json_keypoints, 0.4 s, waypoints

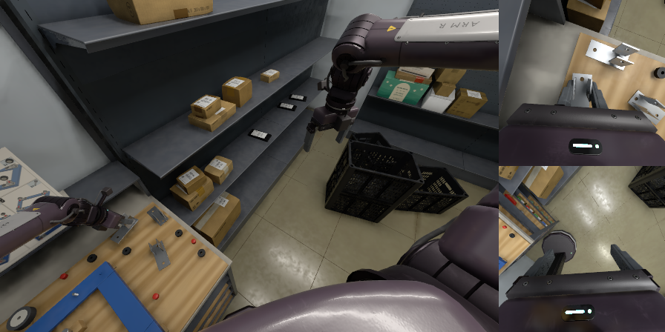R 469 -396 415, 0 0 -100, 0 -100 0, 110. L 632 331 83, 28 -24 -93, -66 -75 0, 31. Base. Camera 133 -27 792, 63 -23 -74, -34 -94 0
{"right": {"points": [469.7, -396.1, 535.2, 469.3, -331.0, 415.2, 469.4, -461.0, 415.1]}, "left": {"points": [598.4, 359.6, 194.1, 615.6, 311.4, 82.6, 649.1, 349.7, 82.8]}, "base": [0.0, 0.0, 0.000]}

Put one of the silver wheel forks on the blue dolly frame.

{"right": {"points": [468.6, -396.4, 534.5, 468.5, -331.3, 414.6, 468.5, -461.3, 414.4]}, "left": {"points": [551.5, 376.7, 254.1, 578.7, 340.0, 142.7, 591.9, 355.1, 142.7]}, "base": [-0.3, -0.1, 0.000]}
